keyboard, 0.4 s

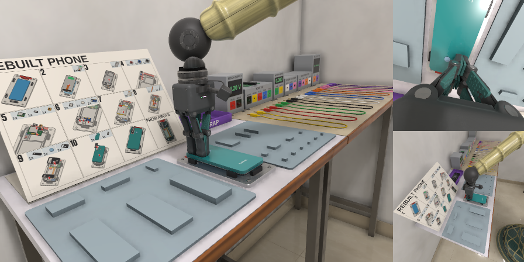R -13 217 586, 0 100 0, -70 0 -71, 0. Camera 1140, -2 29 96, 100 7 0

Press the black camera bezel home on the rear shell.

> d2 r27 s2
